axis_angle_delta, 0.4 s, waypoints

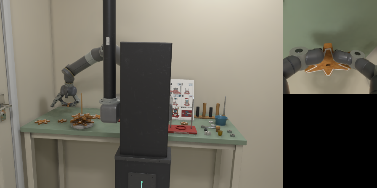R 605 631 60, 33 21 -92, -20 97 15, 13, tips 0 -21 158, 30 105 171, 0 15 160, -30 105 172. Base. Camera -1032 -82 491, 98 10 -19, 11 -99 2

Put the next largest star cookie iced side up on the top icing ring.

position: -6.3 -3.8 6.0; rotation: -0.05 -0.01 -1.00 16.8; gripper: 0.0; thumb: 0.0 1.2 -0.7; index: 0.0 -0.9 0.4; middle: 0.0 -1.8 -1.1; ring: 0.0 -0.7 0.3
base: 0.0 0.0 0.0
